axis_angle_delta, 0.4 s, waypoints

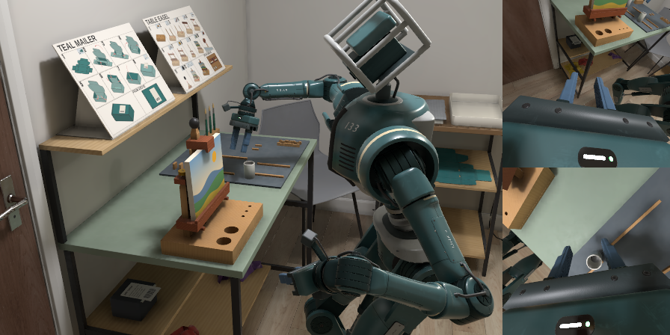R 395 -498 139, 27 30 -92, 58 -81 -10, 54. L 312 357 167, 44 -76 -48, -87 -50 -1, 32. Base. Camera 441 1317 835, -5 -92 -39, -100 6 -3

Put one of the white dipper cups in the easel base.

right position: -5.4 -3.9 -3.6; rotation: -0.24 -0.46 0.86 12.1
left position: 0.0 0.0 0.0
base: 0.0 0.0 0.0
